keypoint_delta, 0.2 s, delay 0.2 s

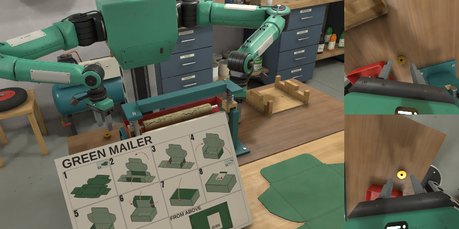R -307 580 927, 0 100 0, -77 0 64, 50. L 215 581 968, 0 100 1, -12 1 -99, 52. Base. Camera 1420, -4 51 86, 100 8 0

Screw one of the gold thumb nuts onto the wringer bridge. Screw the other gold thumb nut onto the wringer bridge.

R500527502499499497499499497 L500525501499500498499501498 B500500500
